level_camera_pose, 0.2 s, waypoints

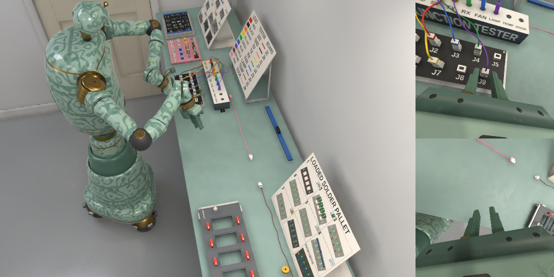R -103 1278 1279, 32 94 -13, 67 -32 -67, 22. L -205 1392 1642, 68 72 13, 19 0 -98, 26. Base. Camera 1448, -4 73 68, 100 5 0
R474819570532594487567468433022 L449848660568572513519500402026 B500500500

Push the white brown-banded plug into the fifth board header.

L446841660
